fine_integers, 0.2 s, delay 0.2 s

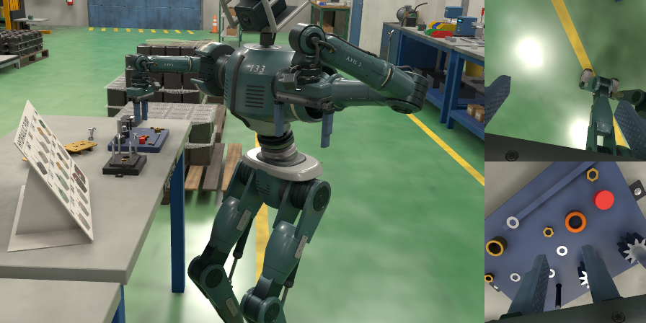R 152 -522 101, 1 1 -100, 92 40 2, 36. L 351 438 294, 0 1 -100, 12 -99 -1, 110. Base. Camera 1214 1166 623, -65 -69 -33, -73 68 3
15201,-52200,10100,17228,26235,288,3555,35050,43761,29436,-31228,-1883,56,11000,0,0,0

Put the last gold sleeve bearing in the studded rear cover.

8316,-54324,7339,17668,25972,235,3555,35058,43769,29391,-31225,-1885,59,11000,0,6,1
